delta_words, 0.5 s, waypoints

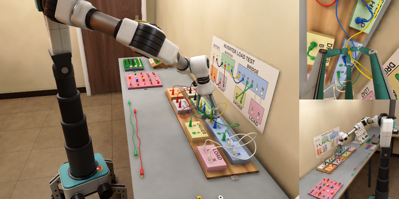R 302 631 982, 27 96 -2, 96 -27 -3, 6, tips 0 -9 197, 9 4 199, -9 4 199. Base. Camera 703, -1 47 88, 100 2 0

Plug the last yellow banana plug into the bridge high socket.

R down 22 open 39t500527487i461479477m539479477 B500500500
